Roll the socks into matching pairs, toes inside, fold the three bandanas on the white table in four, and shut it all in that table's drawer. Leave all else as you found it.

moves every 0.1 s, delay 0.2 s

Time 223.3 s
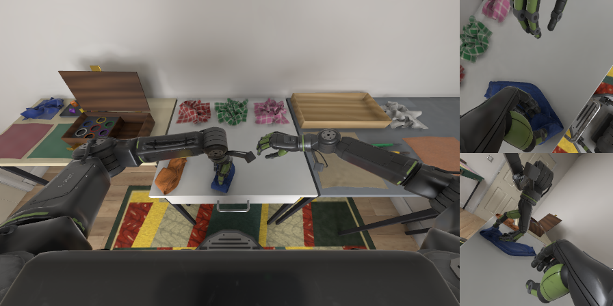C555 R536626340452587511415451520024t515527624i521566625m504567625r487567622l473568610e623575276 L496635317486590459472456415031t515476624i521430625m504431625r487433622l472429609e419583304 E500555

L499501500517500494500
L499501500516500495500
L499502498516500495500
L499501497516501494500
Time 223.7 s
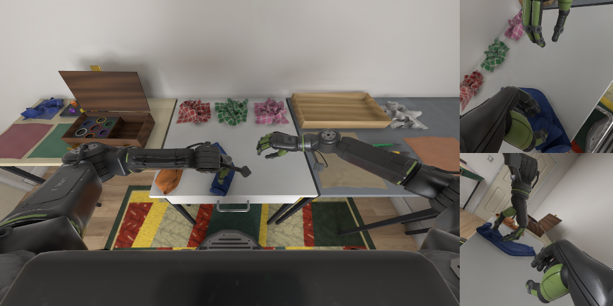C555 R536626340452587511415451520024t515527624i521566625m504567625r487567622l473568610e623575276 L496635319494598483469482407031t515476624i521430626m504431625r488430621l472429609e414584301 E500555

L498502496515500495500
L498503496514500495500
L498503497513500495500
L498502497511500496500e494506492
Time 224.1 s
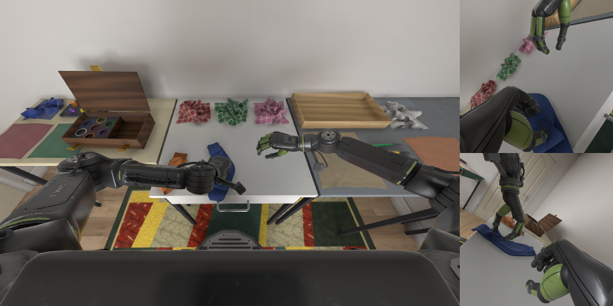C555 R536626340452587511415451520024t515527624i521566625m504567625r487567622l473568610e623575276 L496635319501600506468506405030t515476624i521430626m504431625r488430621l472429609e410588296 E500555

L499502497509500497500
L499502498507500498500
L499502498504500499500
hold
